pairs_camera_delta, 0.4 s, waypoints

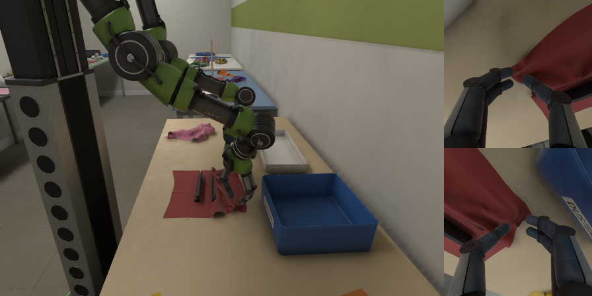R 46 144 847, 1 92 40, 80 23 -56, 26, tips 0 -22 145, 12 21 147, -12 21 146. L 40 49 1070, -1 91 40, -59 32 -74, 14, tips 0 16 145, 12 -16 146, -12 -15 146. Base. Camera 524, 0 -91 -40

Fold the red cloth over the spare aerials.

R: position x=-18 y=-17 z=+8 rotation rx=-0.1 ry=-10.8 rz=-4.7 grip=+1 thumb thumb_x=+0 thumb_y=-1 thumb_z=+0 index index_x=+0 index_y=+0 index_z=+0 middle middle_x=+0 middle_y=+0 middle_z=+0 | L: position x=-20 y=-10 z=-7 rotation rx=+0.0 ry=-12.3 rz=-5.3 grip=-7 thumb thumb_x=+0 thumb_y=-5 thumb_z=-2 index index_x=+0 index_y=+5 index_z=-1 middle middle_x=+0 middle_y=+4 middle_z=-1
